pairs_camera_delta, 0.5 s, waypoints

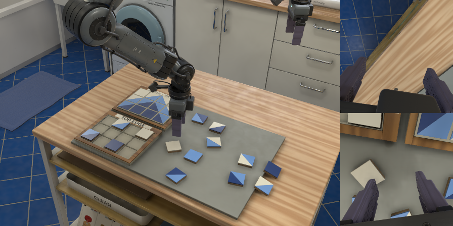R 29 43 1274, 0 81 58, 21 -57 79, 60. L 442 -280 1395, 0 81 59, -4 59 -81, 94. Base. Camera 849, 0 -81 -59

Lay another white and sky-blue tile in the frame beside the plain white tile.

R: position x=+114 y=+26 z=-19 rotation rx=+0.2 ry=-9.3 rz=-6.9 | L: position x=+0 y=+0 z=+0 | base forward=+0 left=+0 turn_left=+0.0
